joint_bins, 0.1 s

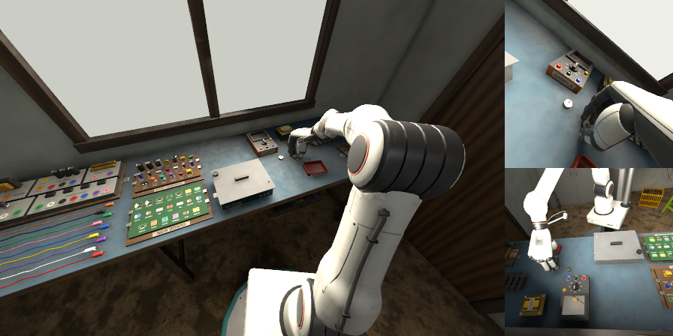R joints 9 19 99 26 40 -71, 699 -12 27, 1 0 -100, 90 43 1, 16, tips 22 47 176, 34 83 178, 9 85 178, -14 61 80, -31 59 72. Torso joints 338. Base. Head 4 45. Camera 22 162 606, 70 5 -71, 8 -100 0

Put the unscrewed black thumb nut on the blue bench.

128 128 128 129 128 128 1 128 128 128 128 128 128 128 128 128 128 128 128 128 128 128 128 128 128 128 128 128
